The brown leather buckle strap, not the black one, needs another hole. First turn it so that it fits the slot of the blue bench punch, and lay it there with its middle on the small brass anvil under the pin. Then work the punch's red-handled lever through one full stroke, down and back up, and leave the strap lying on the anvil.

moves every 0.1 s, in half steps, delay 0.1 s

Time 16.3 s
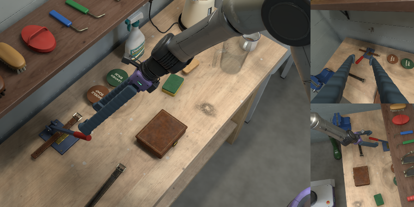C556 R459801436442581500533524591091e572632395

R537480501499500498540
R519490501499500498540
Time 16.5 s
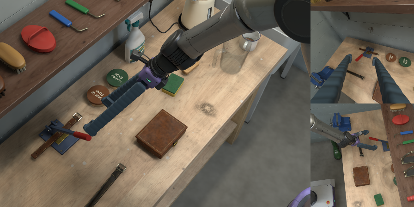C556 R464798436442581499533524591132e577629394

R506496499499500498540
R499498498499500498534
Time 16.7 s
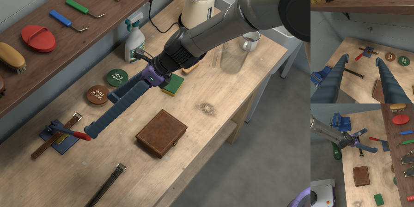C556 R466798437442582499533525591169e579628394

hold
R501498497
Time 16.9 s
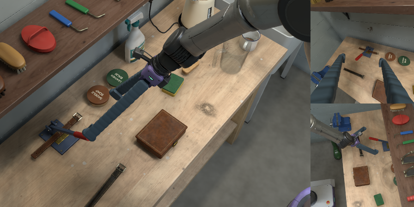C556 R465798437443582499533525591190e579628394

hold
R502498499
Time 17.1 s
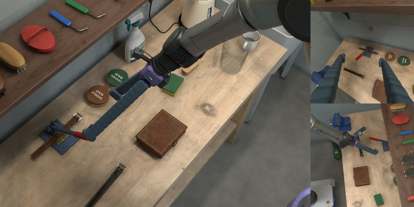C556 R465798437443582499533525591190e579628394

hold
R502498499
